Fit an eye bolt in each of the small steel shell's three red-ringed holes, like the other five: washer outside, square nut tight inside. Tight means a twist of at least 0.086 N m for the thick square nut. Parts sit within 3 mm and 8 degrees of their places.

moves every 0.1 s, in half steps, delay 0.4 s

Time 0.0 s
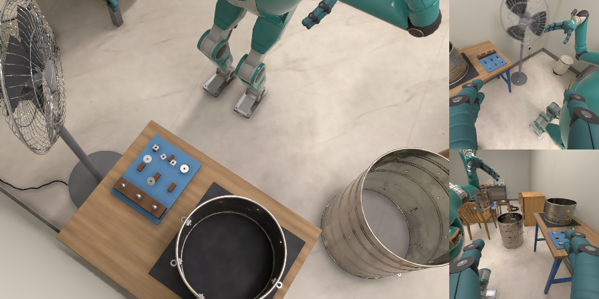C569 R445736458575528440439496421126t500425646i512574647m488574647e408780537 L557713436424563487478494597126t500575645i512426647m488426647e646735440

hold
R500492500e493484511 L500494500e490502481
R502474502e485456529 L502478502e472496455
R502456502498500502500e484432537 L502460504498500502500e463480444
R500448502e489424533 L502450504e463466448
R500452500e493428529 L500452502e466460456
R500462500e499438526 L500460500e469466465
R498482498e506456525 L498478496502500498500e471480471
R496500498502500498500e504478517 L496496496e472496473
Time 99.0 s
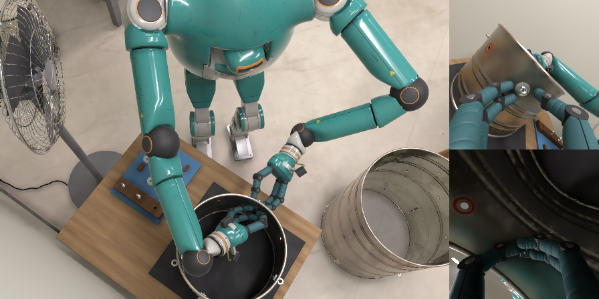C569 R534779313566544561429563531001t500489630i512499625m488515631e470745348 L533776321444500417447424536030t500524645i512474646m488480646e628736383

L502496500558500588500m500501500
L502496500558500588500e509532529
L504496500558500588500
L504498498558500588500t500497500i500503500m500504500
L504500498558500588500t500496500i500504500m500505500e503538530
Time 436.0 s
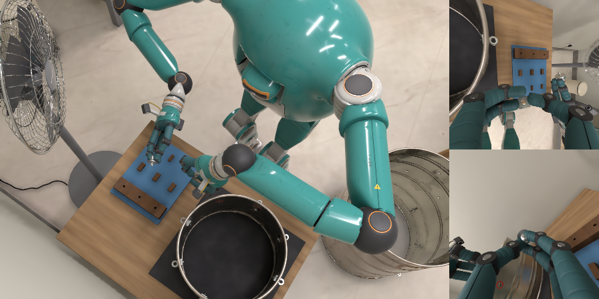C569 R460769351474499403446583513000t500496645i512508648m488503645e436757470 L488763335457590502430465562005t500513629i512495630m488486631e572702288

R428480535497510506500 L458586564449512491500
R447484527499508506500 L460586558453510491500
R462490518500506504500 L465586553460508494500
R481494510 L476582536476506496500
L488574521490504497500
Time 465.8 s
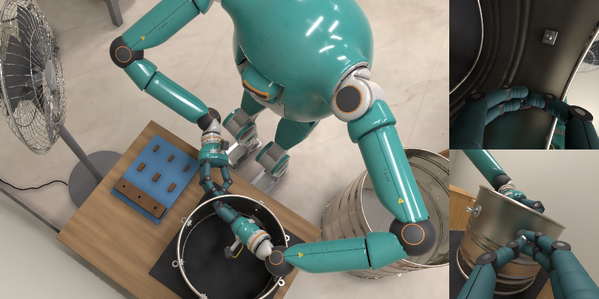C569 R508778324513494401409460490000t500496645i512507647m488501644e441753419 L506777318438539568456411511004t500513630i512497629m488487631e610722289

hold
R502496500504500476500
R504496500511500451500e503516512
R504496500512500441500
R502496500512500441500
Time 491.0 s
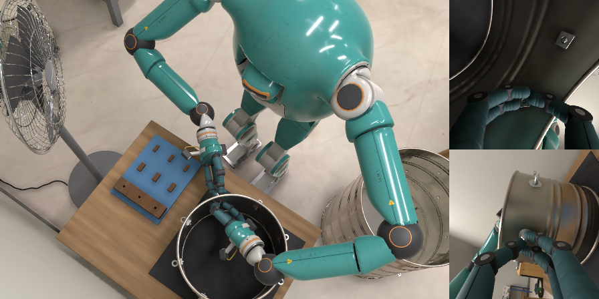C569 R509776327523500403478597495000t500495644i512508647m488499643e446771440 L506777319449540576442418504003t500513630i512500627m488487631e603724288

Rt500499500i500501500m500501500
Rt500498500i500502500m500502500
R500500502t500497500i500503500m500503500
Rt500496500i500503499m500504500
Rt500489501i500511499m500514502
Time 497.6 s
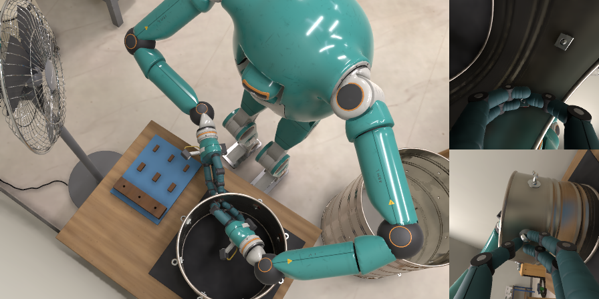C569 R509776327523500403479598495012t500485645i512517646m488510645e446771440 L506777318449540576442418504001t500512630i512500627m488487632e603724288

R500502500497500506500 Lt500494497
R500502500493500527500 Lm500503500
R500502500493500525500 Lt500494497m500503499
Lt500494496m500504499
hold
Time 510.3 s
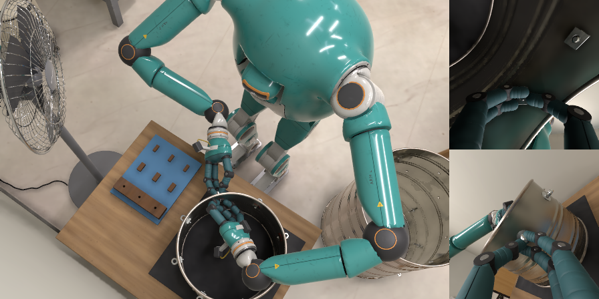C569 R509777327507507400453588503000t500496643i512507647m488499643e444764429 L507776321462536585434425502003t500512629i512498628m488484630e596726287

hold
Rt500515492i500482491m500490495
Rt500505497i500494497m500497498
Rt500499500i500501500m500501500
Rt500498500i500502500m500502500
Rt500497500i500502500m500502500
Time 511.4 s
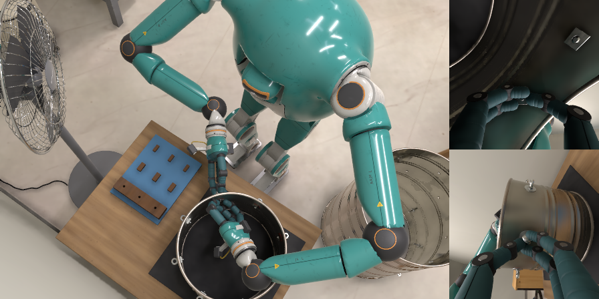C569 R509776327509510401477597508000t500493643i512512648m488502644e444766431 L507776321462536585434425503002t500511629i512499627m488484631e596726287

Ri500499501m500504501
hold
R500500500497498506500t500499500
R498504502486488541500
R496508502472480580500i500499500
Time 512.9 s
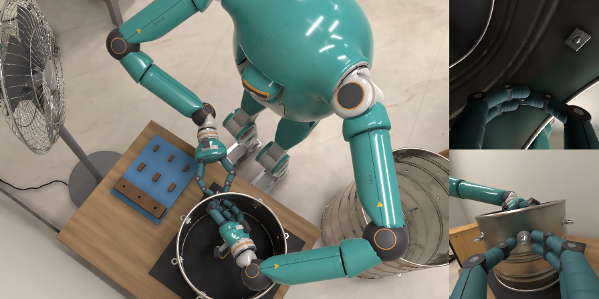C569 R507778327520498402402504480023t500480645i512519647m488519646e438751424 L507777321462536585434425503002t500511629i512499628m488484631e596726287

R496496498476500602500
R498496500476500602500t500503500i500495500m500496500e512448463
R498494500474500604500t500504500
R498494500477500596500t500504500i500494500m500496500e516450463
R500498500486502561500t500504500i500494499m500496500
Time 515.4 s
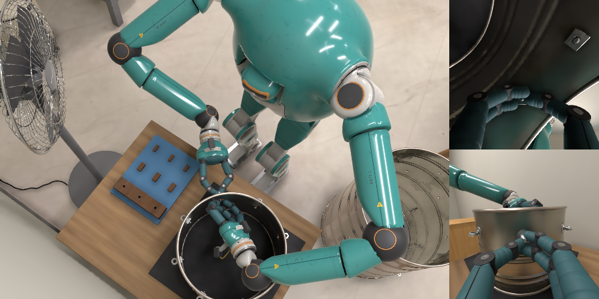C569 R508778326516496401402509484000t500495643i512507647m488499643e440752421 L507777320462536585434425503002t500511629i512499628m488484631e596726287

R502488502521500404500e509530533
R500492502512500439500e504518522
Re501508510
hold
hold
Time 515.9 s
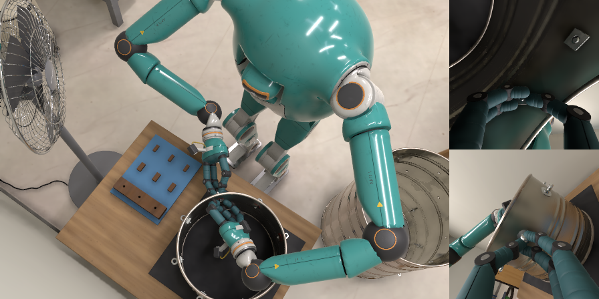C569 R509777327515504401453588497000t500496643i512508647m488499643e442762430 L506776321462536585434425503002t500511629i512499628m488484631e596726287

hold
hold
Rt500511495i500487495m500494497
Rt500499500i500499500m500499500
Rt500499500i500501500m500501500
Rt500498499i500502499m500502499
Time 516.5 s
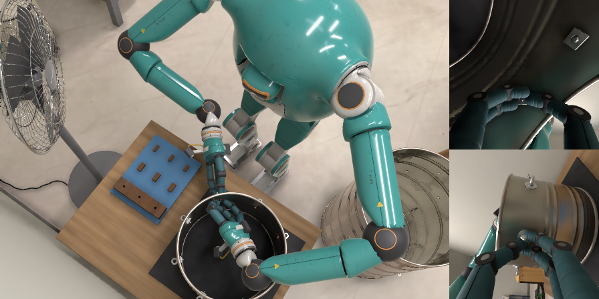C569 R509777327516506401478598502000t500496643i512508647m488499643e443764433 L506776321462536585434425503002t500511629i512499628m488484631e596726287

Rt500497499i500503499m500503499
Rt500492500i500507499m500510501
Rt500489502i500510499m500515503
Rt500490502m500514503
Rt500493501i500504500m500510502
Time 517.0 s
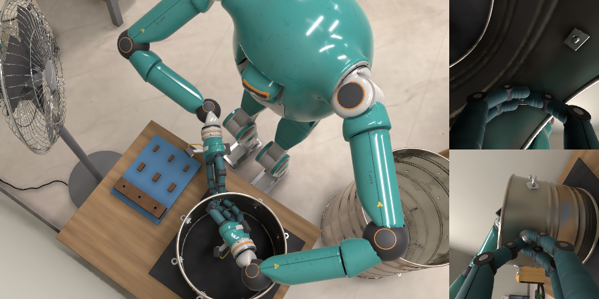C569 R509776327516505401478597502000t500493644i512512648m488502643e443764433 L506776321462536585434425503002t500511629i512499628m488484631e596726287

hold
Ri500499500
hold
R500502502494498522500
R500504502484496563500
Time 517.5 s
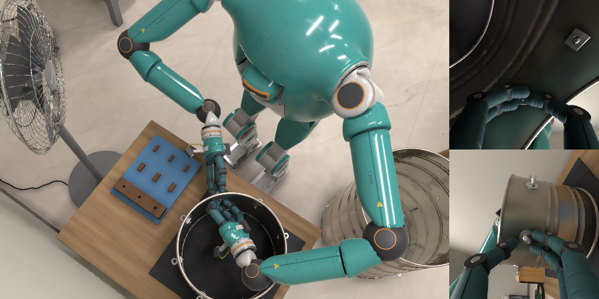C569 R509776327516505401478597502021t500481645i512521647m488517646e443764433 L506777321462536585434425503002t500511629i512499628m488484631e596726287

R498506500477496592500e485462470
R498506500474496604500
R496506500476496604500
R494504499476496604500e487448465
R494502499476496604500
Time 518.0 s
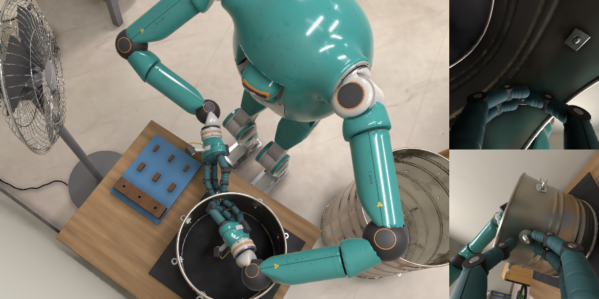C569 R509777327517503401450586494022t500480645i512520647m488519646e442762432 L506777321462536585434425503002t500511629i512499628m488484631e596726287

R494502497476498604500
R496502498478500602500e498452462
R496498500476500602500
R494498499476500602500e502450464
R494498497476500602500
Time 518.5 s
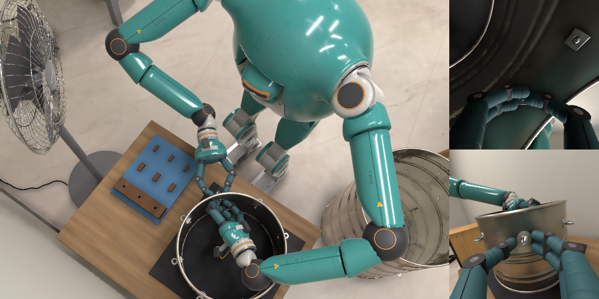C569 R507778327521497402402503479022t500480645i512520647m488519646e438750423 L506777321462536585434425503002t500511629i512499628m488484631e596726287

R496496498476500604500e508448461
R498496500476500604500
R498494500476500604500t500504501i500495500m500496501e516448461
R500492500474500604500
R500494500480500580500t500504500i500495500m500495500
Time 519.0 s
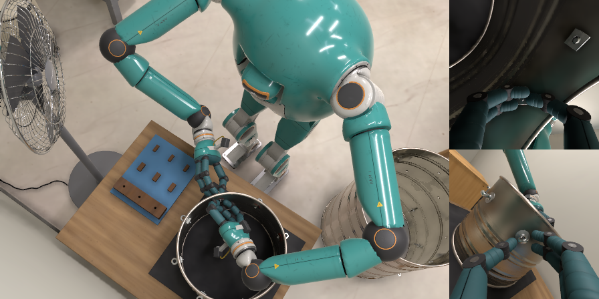C569 R506778327524497403452413491022t500480645i512520647m488519646e439734411 L506777321462536585434425503002t500511629i512499628m488484631e596726287

R500498500490502539500t500506500i500495500m500494500e512480483
R500500500497500510500t500506500i500495500m500494500
R500502500498498500500t500505500i500495500m500494500
R500504500498496498500t500506500i500495500m500494500
R500502500498496498500t500500499i500495500m500494500
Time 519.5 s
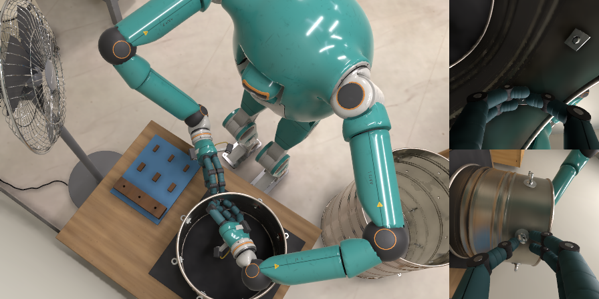C569 R505776327527498404524403508014t500484646i512515647m488515647e442724404 L506777321462536585434425503002t500511629i512499628m488484631e596726287

R500502500502496476500t500499500i500494500
R500504500512496435500t500505498i500497498m500497498
R502506500521498406500t500513495i500493496m500493496e487552529
R504506500524500398500t500515494i500492496m500492496
R506504501524500396500t500514494i500491496m500493497e495554528
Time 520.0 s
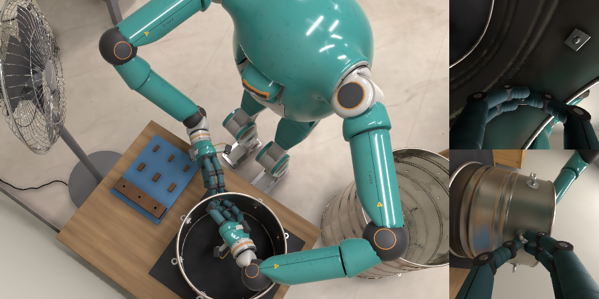C569 R505777326529495404518402510001t500489646i512508647m488506647e442725404 L506777321462536585434425503002t500511629i512499628m488484631e596726287

R506502501524500396500t500513494i500489495m500493497
R508500501524500398500t500514493i500488494m500492496e499548528
R508500503524500396500t500514492e501546528
R508498503524500396500t500515492i500486494m500490495e501542528
R508496503524500396500t500516491e503542530 Lm500510496
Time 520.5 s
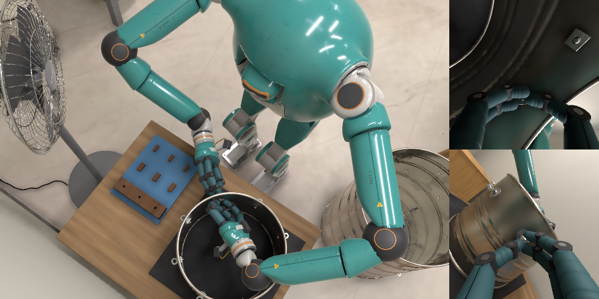C569 R506778326523492403432427490000t500495644i512507646m488502645e440740412 L506777320462536585434425503002t500511629i512499628m488484631e596726287

R508494503522500396500t500517490i500485492m500489494e503540530
R506492503522500396500t500517490i500484492e503538532
R504492502524500398500t500519489i500481491m500487493e503536534
R504490502524500396500t500521487i500479490m500485492e504536537
R502490502522500396500t500522486i500479489m500485491e506536537
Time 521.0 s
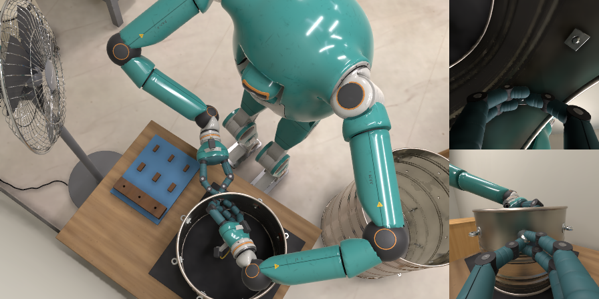C569 R508778326516496401402509484000t500496644i512508647m488501645e440749419 L506776321462536585434425503002t500511629i512499628m488484631e596726287

R500490502522500396500i500478488e506534537
R500492502518498421500
R500494502508498461500m500485492
hold
hold
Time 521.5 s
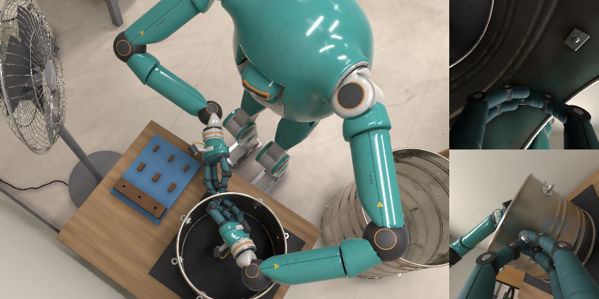C569 R509777326515505401462592499000t500497643i512509647m488500644e442761429 L507776321462536585434425503002t500511629i512499628m488484631e596726287

hold
Rt500512492i500485492m500493495
Rt500496499i500499497m500508500
Rt500484502i500509499m500516502
Rt500483503i500510500m500517503
Rt500486502i500510500
Rm500507501
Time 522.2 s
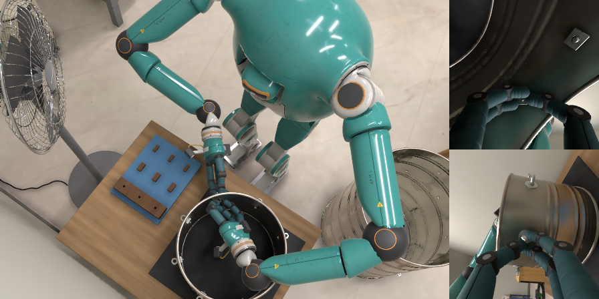C569 R509776326516506402478598502000t500497643i512510647m488501644e442763431 L507776321462536585434425503002t500511629i512499628m488484631e596726287

Rt500498500i500501500
hold
hold
R500502500499500508500
R500504500490500543500
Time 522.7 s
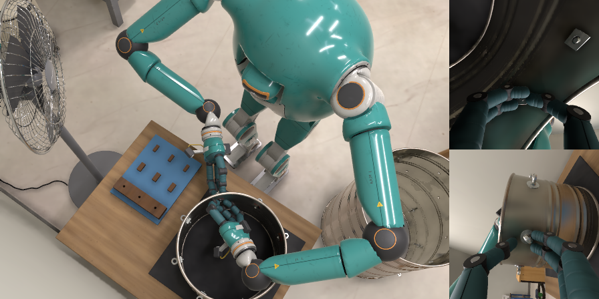C569 R509776326517505402478598501023t500480645i512521646m488518647e442763431 L507777321462536585434425503002t500511629i512499628m488484631e596726287

R498506500478498582500
R498506502474494600500e487460469
R496506502476494602500
R494504499476496602500e487450467
R494504499476496604500
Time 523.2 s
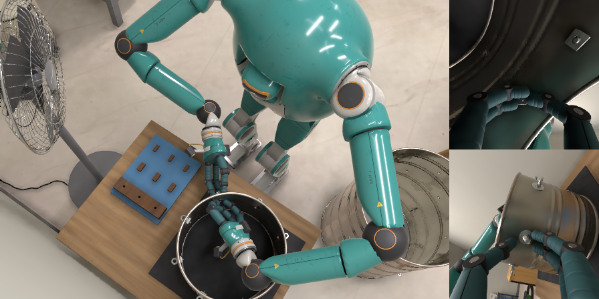C569 R509777326516502401449586494023t500479645i512520646m488520647e441760429 L507777321462536585434425503002t500511629i512499628m488484631e596726287

R494502499476498604500e494448463
R494502499476500604500
R496500500476500602500
R496498500476500604500e503450464
R496496498476500604500
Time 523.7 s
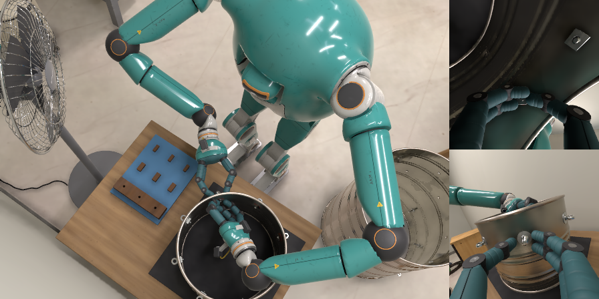C569 R508778327520498402403514480023t500479645i512520646m488520647e438750422 L507777321462536585434425503002t500511629i512499628m488484631e596726287

R496496498476500602500e508448461
R496498500476502604500
R498494500476502604500t500504500i500496500m500496500e516448461
R498492500476500602500t500505500i500495500m500495500
R500494500477500596500t500505500m500495500e522450464
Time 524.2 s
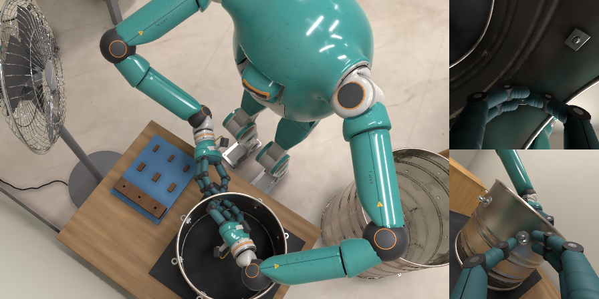C569 R506778326524496403436424487023t500479645i512520646m488520647e439737413 L507777321462536585434425503002t500511629i512499628m488484631e596726287

R500498500486500561500t500499500i500495500m500495500
R500498498496500522500i500495500m500495500
R500500500498500502500i500495500m500495500
R500502500498498500500t500499500i500495500m500494500
R500502500498496500500i500495500m500494500
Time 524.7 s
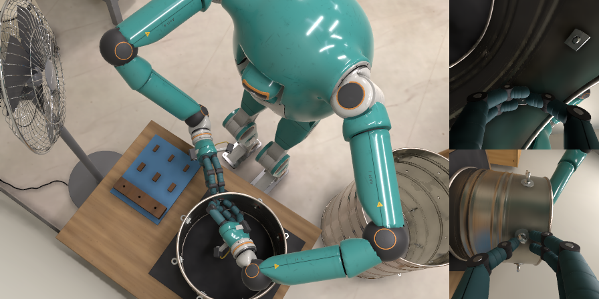C569 R506776326526498404523403508014t500484645i512515646m488514647e443722401 L507777321462536585434425503002t500511629i512499628m488484631e596726287

R498502500499494492500i500495500m500494500
R498504500506496454500i500495500
R500506500518498417500t500507498i500496498m500495498e485548527
R504508500524498400500t500517493i500489494m500489494
R504506500524500396500t500525488i500482490m500483490e491554529
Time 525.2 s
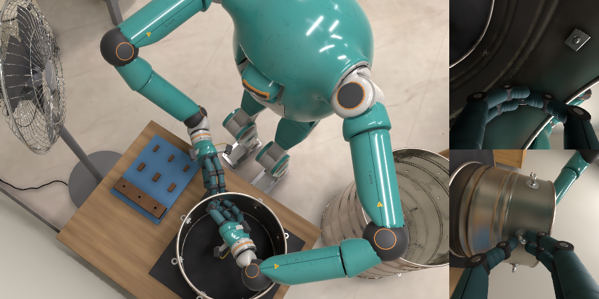C569 R506777326528497404524403511010t500481646i512508647m488507647e443722402 L507777321462536585434425503002t500511629i512499628m488484631e596726287

R504504500524500396500
R508504501524500396500t500516492i500480490m500489494e497550528
R508502501524500396500t500510496i500484492m500493497e499548526
R510500501524500398500e499544528
R510498501524498398500t500512494i500482490m500491495e499542530
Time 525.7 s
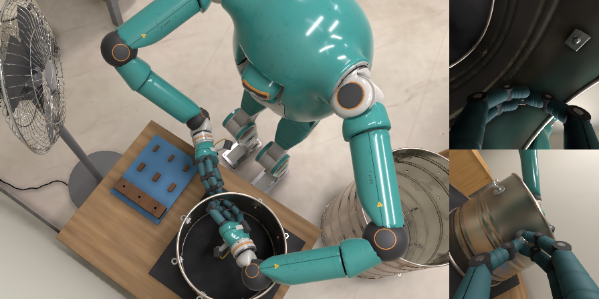C569 R506778326523492403439421492000t500492642i512505646m488497642e440737410 L506777321462537585434425503002t500511629i512499628m488484631e596726287

R510496501524498396500t500515492i500480489m500489494e501540530
R510494501524498396500t500516491i500479488m500488493e501540530
R510490501524498396500t500517491i500478488m500488493e503538532
R510488501524500396500m500488493e505536533
R508486501524500396500e505534533
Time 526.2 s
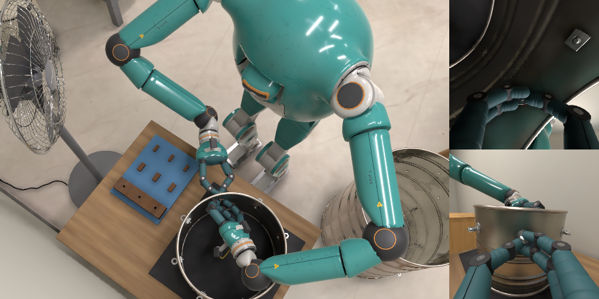C569 R508779326516495401402508484000t500491642i512505646m488497643e440749418 L507777321462536585434425503002t500511629i512499628m488484631e596726287

R504488498522498398500i500476486e505534535
R502488498519498403500e507532533
R502488498512500439500
R502492498504500476500
hold
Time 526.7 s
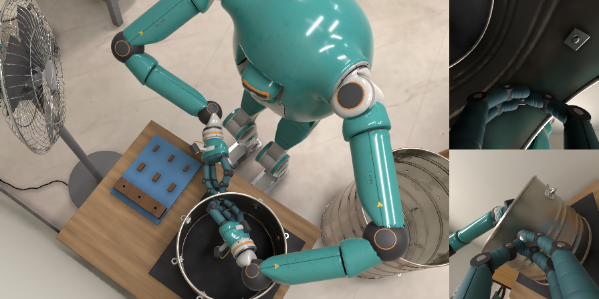C569 R509777327515504401452588497000t500492642i512506646m488496643e441759428 L507776321462536585434425503002t500511629i512499628m488484631e596726287

hold
Rt500512494i500481490m500491495 L500502504498502504500t500490494i500502499m500511495
Rt500504498i500493497m500497498 L500502504495504510500t500486491i500505497m500515493
Rt500499500i500501500m500501500 L500502504493506511500t500484489i500506496m500516492
R502496498495498510500t500498500i500502500m500502500 L500502504493506511500t500484489i500506496m500517491
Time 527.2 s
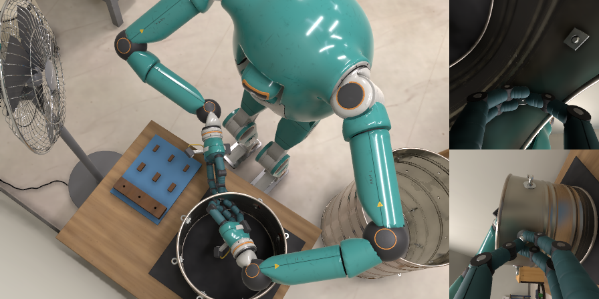C569 R509777327516506401479598503000t500492642i512506646m488496643e441762430 L507776321462536585434425503002t500511629i512499628m488484631e596726287

R500500498486494545500t500497500i500502500m500503500 Lt500484489m500518491
R500506500476490582500t500496500i500502499m500504500 Lt500484489i500506496
R498508500474492602500t500490502i500510499m500516502e485454470
R496508502474496604500i500511499m500517503e488448463
R494504501476496604500t500494502i500508499m500518503
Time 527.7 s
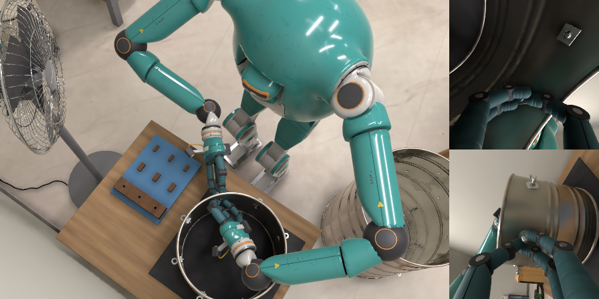C569 R509776326517504402466594498000t500490643i512510647m488499643e441760430 L506776321462537585441420508001t500510630i512501627m488483632e596726287

R492504499476498604500i500503500m500514502 Lm500519489
R492504499476498604500t500499501m500506501e496450463
R496502500476500602500i500499501m500501501e500448460
R496498500476500604500m500499500
R496498500476500602500t500499500i500499500e506452462
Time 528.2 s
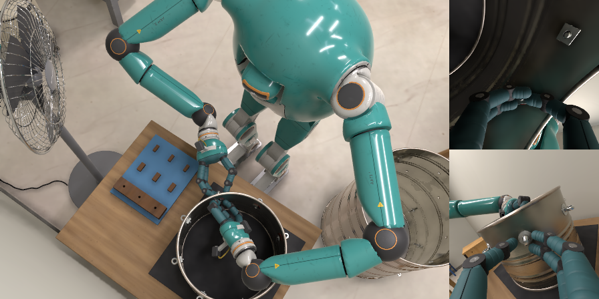C569 R508778327521499402408533480021t500481645i512520646m488517646e438750423 L506776321462537585441420508000t500510630i512501627m488483632e596726287

R496498500476500602500
R496496498476502604500e512450461
R496496498476502604500
R498496500476500604500t500504500i500496500m500496500e520448460
R498494500476500602500i500495500
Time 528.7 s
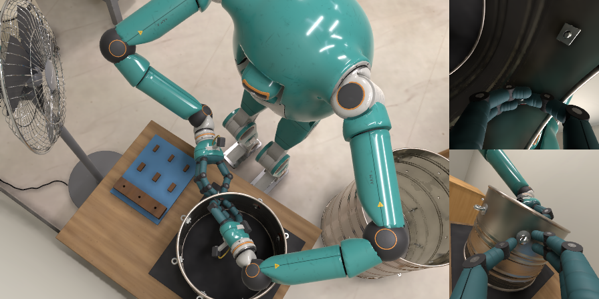C569 R507778327523498403429431484023t500479645i512519647m488520646e439735411 L506776321462537585441420508000t500510630i512501627m488483632e596727287

R500494500479500596500t500505500m500495500
R500498500486500561500t500499500i500495500m500495500e507484489
R500498500t500498500i500495500m500495500e493506507
Ri500495500m500495500
R498500500498498500500i500495500m500495500
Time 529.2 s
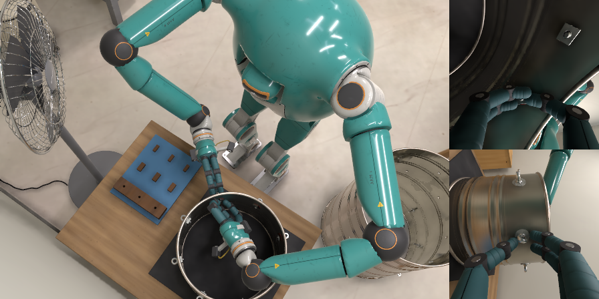C569 R506777326525499403507400503017t500482645i512516647m488517646e443724403 L506776321462537585441420508000t500510630i512501627m488483632e596726287

Ri500495500m500495500
R498504500501498492500i500495500m500495500
R500504500508498457500i500500499m500495500
R502506500516498419500t500506498i500495497m500496498e483546530
R502506500522498400500t500515494i500488494m500491495
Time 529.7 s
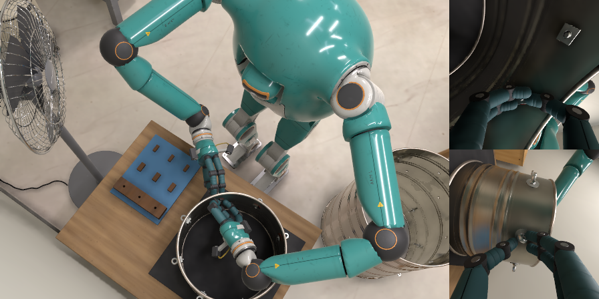C569 R506777326526498403525404508011t500481645i512509647m488509647e443723402 L506776321462537585441420508000t500510630i512501627m488483632e596726287

R502506500524500398500t500524489i500480491m500484491e489550533
R504504500524500398500t500524488i500480490m500485492
R508504501524500398500t500518491i500479489e495548532
R510502501524500398500i500477488m500490494e497546530
R510500501523498406500m500490495e497542528
